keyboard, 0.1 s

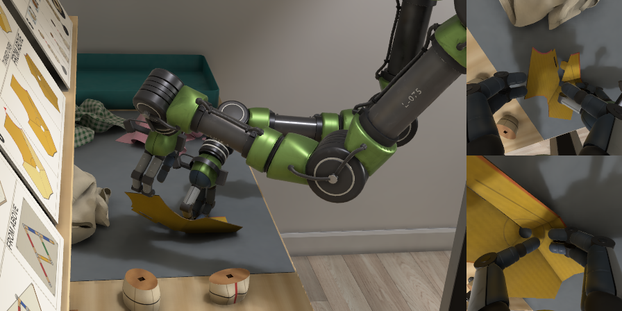R -38 819 1441, -22 94 -25, 35 31 88, 11, tips 0 -15 130, 12 14 130, -12 14 131. L -115 707 1378, -18 98 3, 37 4 93, 48, tips 0 33 129, 12 -32 131, -12 -32 131. Base. Camera 828, 3 41 91, 100 -6 0

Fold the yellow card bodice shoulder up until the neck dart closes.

R> z4 L> d1 r1 w1 x1
